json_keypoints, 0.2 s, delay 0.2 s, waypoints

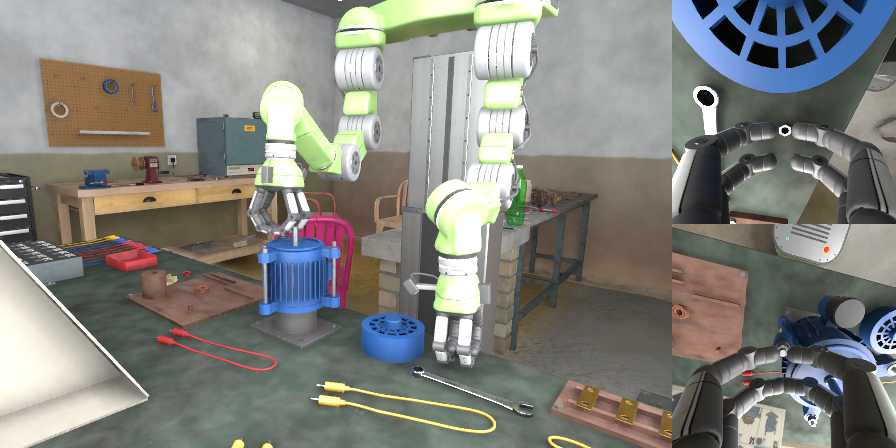R 510 -64 175, 8 2 -100, -25 97 0, 6, tips 19 -11 131, 18 11 130, -18 5 130, -18 -6 131. L 435 296 4, -2 8 -100, -98 -22 0, 14, tips 19 15 130, 18 -15 130, -18 -15 131, -18 15 130. Base. Camera 1076 573 356, -75 -64 -18, -65 76 1
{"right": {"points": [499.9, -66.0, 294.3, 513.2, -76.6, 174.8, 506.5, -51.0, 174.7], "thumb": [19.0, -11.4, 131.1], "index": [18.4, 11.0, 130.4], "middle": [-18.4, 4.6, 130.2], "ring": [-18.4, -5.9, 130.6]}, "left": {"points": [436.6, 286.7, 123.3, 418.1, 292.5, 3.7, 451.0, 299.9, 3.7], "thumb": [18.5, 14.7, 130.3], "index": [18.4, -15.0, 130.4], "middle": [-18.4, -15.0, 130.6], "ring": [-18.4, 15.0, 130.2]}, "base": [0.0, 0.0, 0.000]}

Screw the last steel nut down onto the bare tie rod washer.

{"right": {"points": [500.6, -71.2, 292.3, 508.0, -83.8, 172.8, 512.8, -64.4, 172.7], "thumb": [18.9, -2.6, 125.8], "index": [18.4, -1.6, 123.3], "middle": [-18.4, -7.2, 122.9], "ring": [-18.4, 6.3, 123.1]}, "left": {"points": [436.0, 286.2, 122.4, 417.4, 292.0, 2.8, 450.3, 299.4, 2.8], "thumb": [18.5, 15.2, 130.6], "index": [18.4, -15.2, 130.5], "middle": [-18.4, -14.9, 130.6], "ring": [-18.4, 15.2, 130.3]}, "base": [-0.7, -0.3, 0.000]}
